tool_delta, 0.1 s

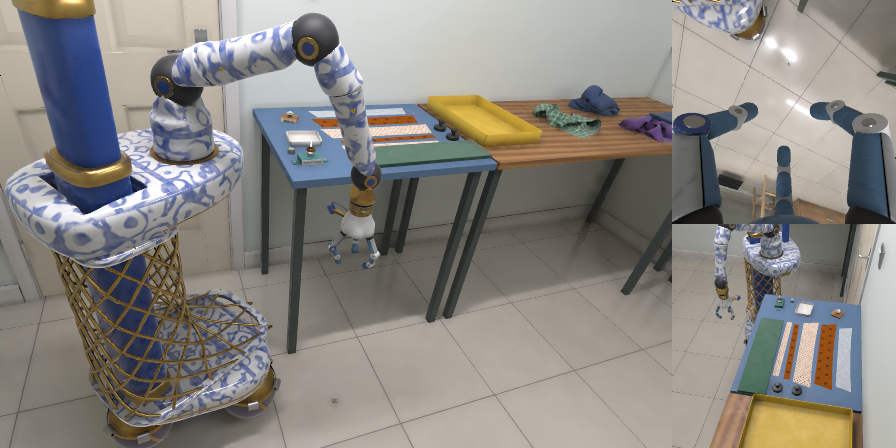R 115 725 922, -1 100 0, 93 1 37, 66, tips 0 -41 143, 36 21 143, -35 20 144. Base. Camera 1404, 5 56 83, 100 -10 0

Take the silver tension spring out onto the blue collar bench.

R502502562499500499499t500499500i500500501m500500500 B500500500
